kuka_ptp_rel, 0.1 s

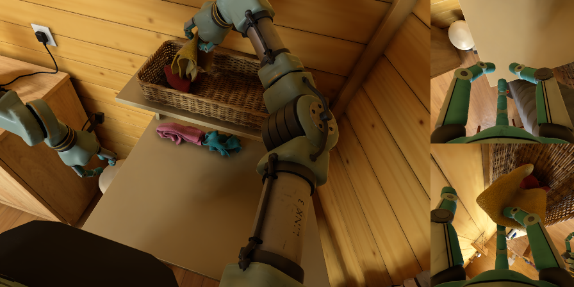R joints 88 9 -61 55 99 -79 -107, 733 37 506, 45 54 -71, -89 27 -36, 60, tips 0 -88 145, 12 4 148, -13 5 149. L joints 101 50 -129 133 70 -62 -143, 417 199 258, 29 -17 -94, 22 -95 24, 29, tips 0 22 146, 19 -11 147, -19 -11 147. Torso joints 499. Base. Camera 118 -174 874, 60 13 -79, 29 -95 7

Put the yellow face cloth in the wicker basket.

R: PTP_REL {A1 0.01, A2 -0.75, A3 0.02, A4 -0.93, A5 -0.31, A6 0.32, A7 -0.33}
R: GRIP(45.5)
L: GRIP(28.8)
